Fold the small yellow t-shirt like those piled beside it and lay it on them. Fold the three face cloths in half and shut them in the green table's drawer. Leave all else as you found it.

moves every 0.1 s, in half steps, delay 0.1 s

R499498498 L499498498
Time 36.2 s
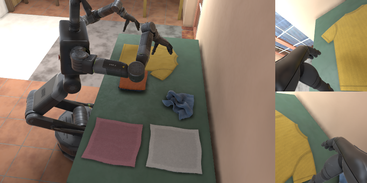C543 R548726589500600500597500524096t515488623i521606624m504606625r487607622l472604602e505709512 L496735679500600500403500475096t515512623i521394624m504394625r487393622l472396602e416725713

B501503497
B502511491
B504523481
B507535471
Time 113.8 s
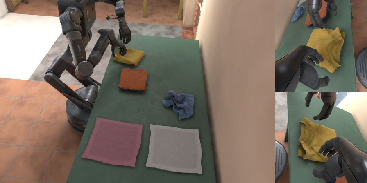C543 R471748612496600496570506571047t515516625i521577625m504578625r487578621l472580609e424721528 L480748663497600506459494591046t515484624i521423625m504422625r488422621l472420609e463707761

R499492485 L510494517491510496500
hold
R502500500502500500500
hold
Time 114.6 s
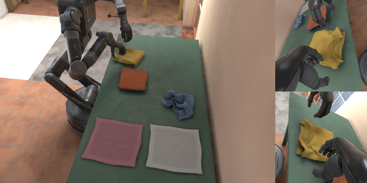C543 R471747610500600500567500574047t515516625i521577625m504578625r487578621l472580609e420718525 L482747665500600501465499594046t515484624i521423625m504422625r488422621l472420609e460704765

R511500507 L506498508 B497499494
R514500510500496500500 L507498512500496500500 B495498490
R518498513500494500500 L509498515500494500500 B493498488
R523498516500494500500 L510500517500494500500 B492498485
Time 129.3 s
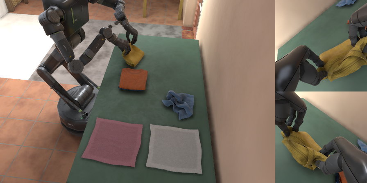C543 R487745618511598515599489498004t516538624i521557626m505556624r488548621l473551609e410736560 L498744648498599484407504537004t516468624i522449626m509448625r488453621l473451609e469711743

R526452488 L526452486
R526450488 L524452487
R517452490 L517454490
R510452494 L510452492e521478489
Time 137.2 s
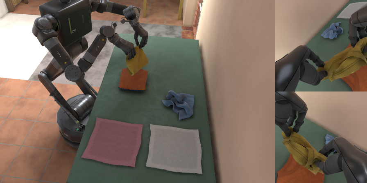C543 R495717563514598513597489479004t516537624i521557626m505557625r488548621l473551609e418717516 L512716590494599485416504554004t516467624i522449626m509448625r488453621l473451609e500701684

R485500492500520500500 L506498477500520500500
R485500492500520500500m500487494 L506498477500522500500
R485500492500524500500i498470486 L506500475498524500500
R486498490500528500500e506492499 L507500471498526500500
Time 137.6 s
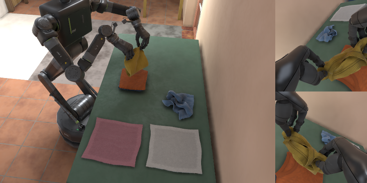C543 R493717561516598511593489465004t515538624i521557627m504557625r488548621l473551609e418718517 L514717586492599486425503566004t517467624i522449626m509448625r488453621l473451609e501701682

R485498492500530500500i498470485e508482492 L508500467500530500500
R486498490500530500500m501486494l500499500e510482492 L509498465500530498500
R484500490500530500500e513484497 L507500463500530498500
R485500492500532500500t507544473e515478498 L505500462498532500500
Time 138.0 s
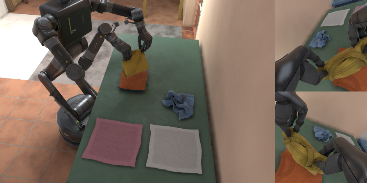C543 R491717560518598508584488446004t515538624i521557627m506557626r488548621l473550609e420715516 L516717579490599488440504580004t517467624i521449626m509448625r488453621l473451609e502701677

R485500492500532500500e517472496 L505498462498534500500
R487500495500532500500m499485493e520464495 L508498461498532500500t504456475
R487500495500532502500e524434479 L506500460500532500500
R491500496500532502500e528400468 L504500458500532500500
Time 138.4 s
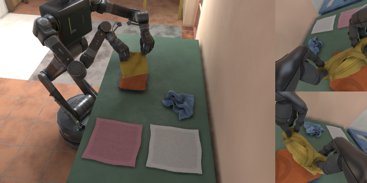C543 R489718559520598504571488431004t515538624i521557627m505557626r488548621l473550609e422710515 L517718572487599490458504590003t518467624i521448626m509448626r488453621l473451609e503701672

R492500492500534502500i498470485e528386470 L502500459500534500500
R490500491502534500500e527394484 L502500459500532500500
R491498494502532500500e524406496 L501498461499532498500
R493500496500530500500i498470485e521424505 L499500463499530498500
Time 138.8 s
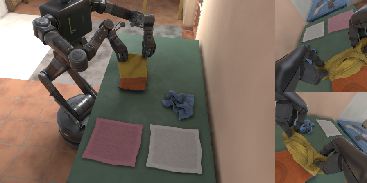C543 R487718557520598499554488416004t514538624i521557627m505557626r488548621l473550609e428690510 L518718564485599493479504598003t518467624i521448626m509448626r488453621l473451609e505700662

R495498497500530500500e521432513 L497498462500530500500
R495498497500530500500e519440515 L497500462500528500500
R497500497502526500500e515454514 L498500467500524500500
R497498497502522500500e513464515 L496498472500522498500
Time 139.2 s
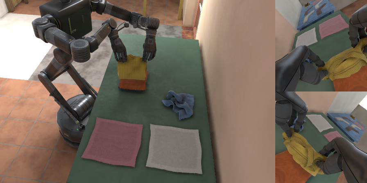C543 R487719556519598495535488407004t514538624i521556627m505557626r488548621l473550609e432675512 L518719556484599496500504600003t519466624i521448626m509448626r488453621l473451609e505699652

R497498497500520500500e512472517 L496498474500520500500
R497498497500518500500e509476513 L496498476498518500500
L497498487500512500500
L497498495
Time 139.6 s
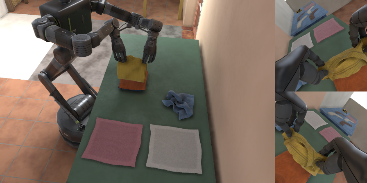C543 R487719555518598493522489403004t513538624i521556627m505558626r488548621l473550609e435669515 L518719551483599499514504599003t519466624i521448626m509448626r488453621l473451609e504697643

hold
hold
hold
R498498500500502500500
hold
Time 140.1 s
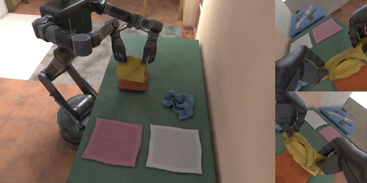C543 R487719555518598493522489403004t513538624i521556627m505558626r488548621l473550609e435668516 L518719551483599499514504599003t519466623i521448626m509448626r488453621l473451609e504697643

hold
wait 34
L497498497
R496506491e494490492 L497506489
R495514480e489490487 L495514480
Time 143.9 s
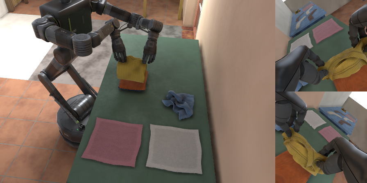C543 R487719555518598492522488403004t513538623i521556627m505558626r488548621l473550609e435669516 L518719551483599499514504599003t519466623i522448626m509448626r488453621l473451609e504697643

R495520472e486498482 L494520474
R494522474 L494522476
R495522488 L495524488
R497522503 L497522503499498498500
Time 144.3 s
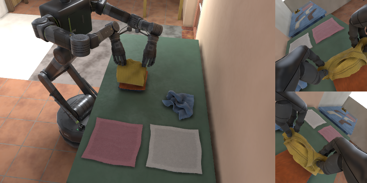C543 R486723550518598492522489403004t513538623i521556627m505558626r488548621l473550609e432669512 L518723546483599499514504599003t519466623i521448626m509448626r488453621l473451609e503698639

R499524514 L499524512
R500526516 L500524516
R500526518 L500526518
R501528521 L501526521
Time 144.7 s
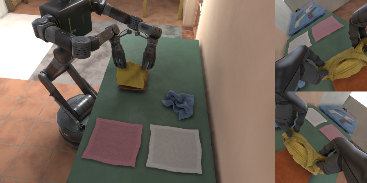C543 R486729553518598492522488403004t513538623i521556627m505558626r488548621l473550609e434672515 L518729549484599498513504599003t519466623i522448626m509448626r488453621l473451609e502702642

R501528523 L503528523
R500528525 L502528525
R500528525 L500528527
R501530523e513514522 L500528525
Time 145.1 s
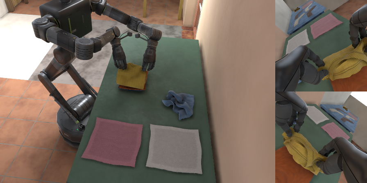C543 R487734557518598492522488403004t513538623i521556627m505558626r488548621l473550609e436676518 L518734553484599498513504599003t519466623i522448626m509448626r488453621l473451609e502705646

R501528523 L501528523
R501526523 L501526521
R499526522 L499526520
R499526520 L501526521
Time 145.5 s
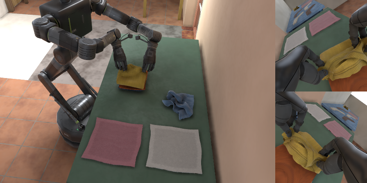C543 R487740562518598492522488403004t513538623i521556627m505558626r488548621l473550609e439679522 L519740557484599498513504599003t519466623i522448626m509448626r488453621l473451609e501708651

R501524521 L501526523
R501524521 L499524520
R499514514 L499514512500502500500
hold
